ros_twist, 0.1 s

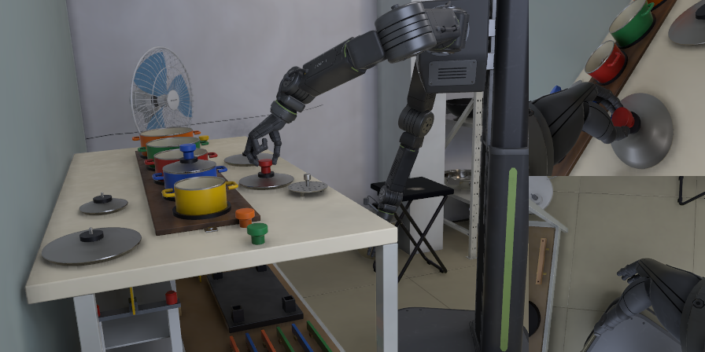R 275 -276 442, 27 72 -63, 10 -68 -73, 81, tips 13 -10 103, 18 89 104, 3 90 105, -11 90 102, -24 88 86. L 489 352 907, -2 0 -100, -99 -10 2, 28, tips 13 -19 104, 21 -59 105, 5 -59 105, -8 -34 48, -18 -34 44. Base. Camera 172 1572 1177, 25 -94 -24, -97 -24 -6

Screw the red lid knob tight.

right_twist: {linear: {x: 0.000, y: 0.000, z: 0.000}, angular: {x: 0.00, y: 0.00, z: 0.00}}
right_gripper: {position: 0.081}
right_thumb: {thumb_x: 0.000, thumb_y: 0.000, thumb_z: 0.000}
right_index: {index_x: 0.000, index_y: 0.000, index_z: 0.000}
right_middle: {middle_x: 0.000, middle_y: 0.000, middle_z: 0.000}
right_ring: {ring_x: 0.000, ring_y: 0.000, ring_z: 0.000}
right_little: {little_x: 0.000, little_y: 0.000, little_z: 0.000}
left_twist: {linear: {x: 0.005, y: -0.005, z: -0.008}, angular: {x: 0.00, y: 0.02, z: -1.59}}
left_gripper: {position: 0.013}
left_thumb: {thumb_x: 0.000, thumb_y: -0.011, thumb_z: -0.006}
left_index: {index_x: 0.000, index_y: 0.000, index_z: 0.000}
left_middle: {middle_x: 0.000, middle_y: 0.000, middle_z: 0.000}
left_ring: {ring_x: 0.000, ring_y: 0.000, ring_z: 0.000}
left_little: {little_x: 0.000, little_y: 0.000, little_z: 0.000}
cmd_vel: {linear: {x: 0.000, y: 0.000}, angular: {z: 0.00}}
